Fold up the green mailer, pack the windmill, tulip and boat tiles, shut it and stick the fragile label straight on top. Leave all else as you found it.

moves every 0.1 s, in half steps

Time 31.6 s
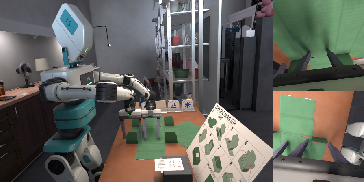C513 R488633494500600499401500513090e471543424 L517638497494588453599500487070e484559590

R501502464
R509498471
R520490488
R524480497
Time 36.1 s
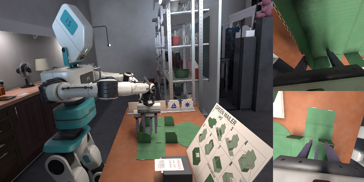C513 R515623486498600500401498513055e472541427 L506638498495588453599499487070e483557597

R511494497500500496535 L502530501
R535482494498500490500 L502532501
R563480488498502483500e502484508
R589494486499500477500e504488514
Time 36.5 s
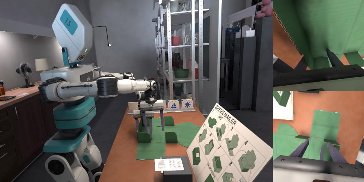C513 R521619485505600499401506513084e472538428 L505639498496588452599498487070e483557597

R603512480498500474500
R601524481495500475500
R587534485496500478500
R552546492499500486500
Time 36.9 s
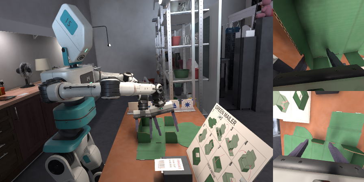C513 R543624481525597496404525513090e473542433 L505639498496588452599497487070e483557597

R518554496
R503558499
R500554500
R492530502501500503500e498508499
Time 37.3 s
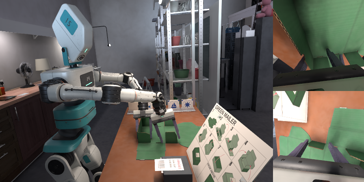C513 R543635481525597496404526513090e474548434 L506639498496588452599497487070e483557597

R485502503e499490493
R480482503501500507500e499482493
R478474504502500513500
R477470506503500515500
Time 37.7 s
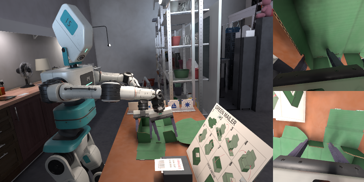C513 R539630481520598497403521513092e473545433 L506639498496588452599497487070e483557597

R474472506503498515500
R469474506501498514500
R464476508501500514500
R452484509501500519500
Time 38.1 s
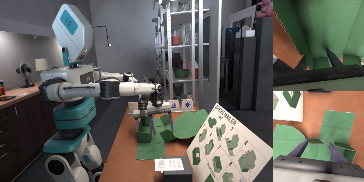C513 R533623483512599498402513513092e473542432 L506639498496588452599497487070e483557597

R445488509502500522468
R441496509502500522500e498492495
R441506509502500517500
R441518509502500513500
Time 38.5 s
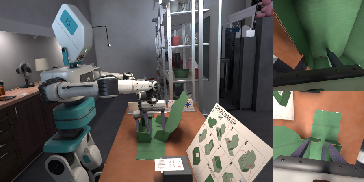C513 R521620485503600499401504514070e472539429 L506639498496588452599497487070e483557597

R448526508502498510469
R470526505
R490524502 L502526501
R493528501 L502508501
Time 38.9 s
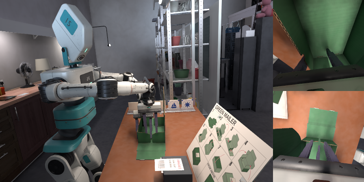C513 R517622486502600499401502513048e472540427 L505639498496588452599497487070e483557597

R493532501 L502480501
R494532499 L500436500e504462505
L500400500e503444511
L502402513503494504500e499442520
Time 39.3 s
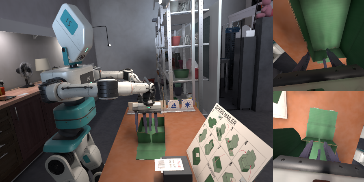C513 R517623486502600500401502513047e472540427 L505627498495588453599499487070e484550598

Re501510503 L506422526505486507460
L511456542510478510460
L516488554514472512460
L518504560514468512500
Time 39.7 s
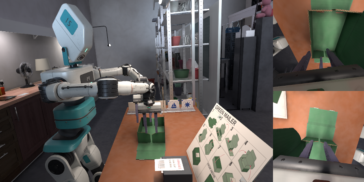C513 R516623486501600500401501513047e472540427 L507616509497592460600506506065e482541603

L519504562515468510500
L519504562517468511464
L520504560517468511500
L518504560515468510500
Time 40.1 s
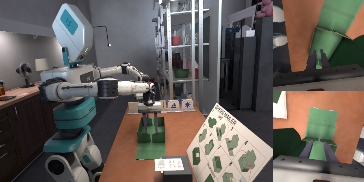C513 R516623486501600500401501513047e472540427 L511616522498595470594512532018e480538608

L518504560515468510500
L518506560513468509500
L517506557512466507500e490482515
L515506556513466505500e491484513
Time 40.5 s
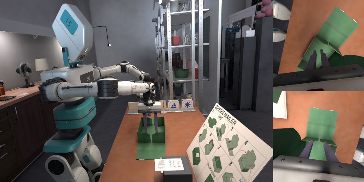C513 R516623486501600500401501513047e472540427 L514616535499598479582513556018e477536612

L516506554513466505500e491488513
L518508555511466506500
L518508555511466506500
L517510557512464504500
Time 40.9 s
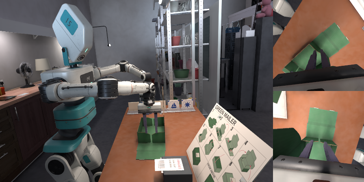C513 R516623486501600500401501513047e472540427 L517618546499599486567511574018e475534615

L519512558512464504500
L522520569512466504500
L524530578510466503500
L528540588508466502500e482508525
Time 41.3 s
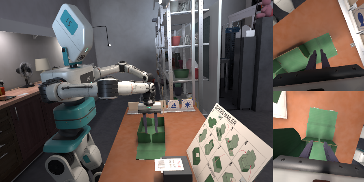C513 R516623486501600500401501513047e472540427 L521621561500600494544505590018e473536619

L531548594506468501500e483510523
L533550595506470501500
L531550591506470501500
L524540574505476498500
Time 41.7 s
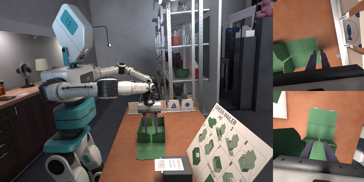C513 R516623486501600500401501513047e472540427 L528632582500600498521502598018e470539623

L517528552504484500500
L510516528503490499500
L505506507
hold
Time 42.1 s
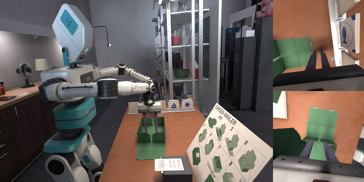C513 R516623486501600500401501513047e472540427 L529635589500600500513500599018e469541624

hold
hold
L504510497
L504518497
L505528496
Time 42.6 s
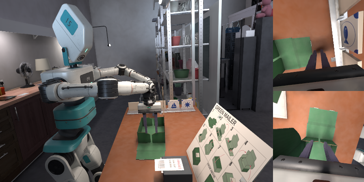C513 R516623486501600500401501513047e472540427 L530637589501600500513500599018e469542624

L504532493499502502500
L501522485
L500504479
L500494475487500502500
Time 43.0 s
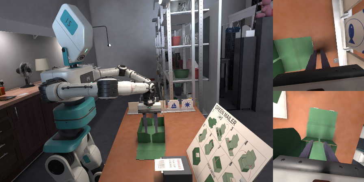C513 R516623486501600500401501513047e472540428 L530640587500600500514500599017e471544622

L500482482473500504500e485500519
L500470482464500504500e480500525
R494530499501500503500 L501466478461500504500
L500466470464500504500
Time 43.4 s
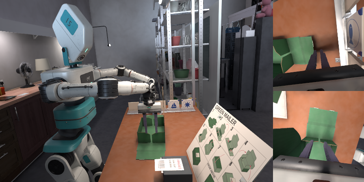C513 R516623486501600500401501513047e472540427 L529634585497597475513525596016e466545627

L499464463469500504540
L496458448473502504540
L495452434475502505540
L492454421473500504540
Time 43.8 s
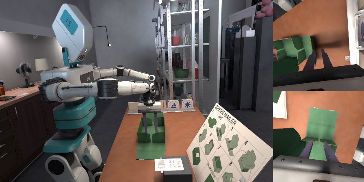C513 R516623486501600500401501513047e472540427 L528624574494590457513543589038e465545629

L491460418473500504540
L490478422473500504537e505506496
L490498417475500505500
L492510417483500502500
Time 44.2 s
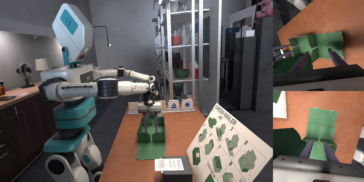C513 R516623486501600500401501513047e472540427 L526620558492581442511558581086e466547628

L492514421493500501462
L492514430505500498500
L495512438517500498500e528480469
L497506455520500497500
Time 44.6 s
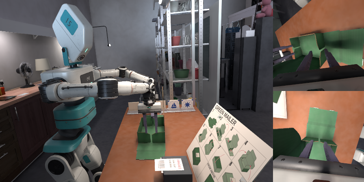C513 R516623486501600500401501513047e472540427 L523623541492584447512554583048e471547622

R495530497 L499502472517500498500
L499502488510498498500
hold
L502502501502500501500
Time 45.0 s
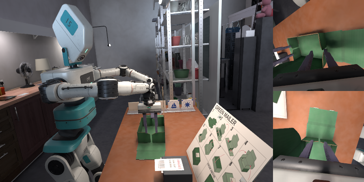C513 R516623486501600500401501513047e472540427 L523623539494588452512548587048e473544619

hold
hold
L503484504505500498500
L503466515513500498470
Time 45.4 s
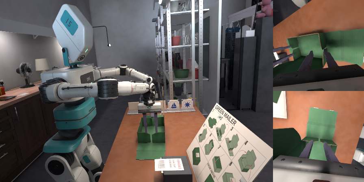C513 R516623486501600500401501513047e472540427 L523620540495589455512545588048e473543619

L510466546519500499500
L514478576521500500500e489470512
L516492593522500498500e482478520
L517506600522500498500e482488520
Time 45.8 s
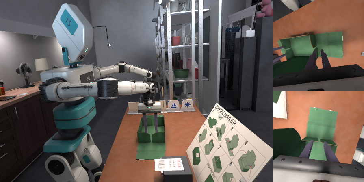C513 R516623486501600500401501513047e472540427 L525616556496595469513531594018e471536622

L516520602522500498500e483492518
L518526602522500498500
L516530602523500499500
L515536594524500497500
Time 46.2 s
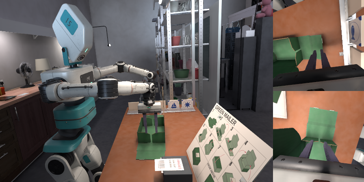C513 R516623486501600500401501513047e472540427 L528620576498599483513517598018e468536625

L512556575522500496500
L511572551517500498500e509516491
L506570519512500499500
L501556494
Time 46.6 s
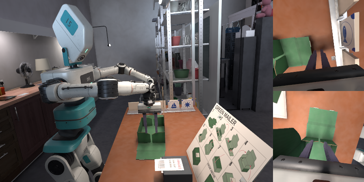C513 R516623486501600500401501513047e472540427 L530634588499600496513504599018e469540624

L498532478496500500500
L499506472484500500500
L499484468475500505500
L498470461468500505500
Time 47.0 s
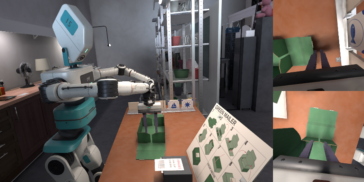C513 R516623486501600500401501513047e472540427 L529635583497599483513517598016e468542625

L496462452463500505500
L495458450463500505540
L495452454466500504540
L496446452469500504540e489496512
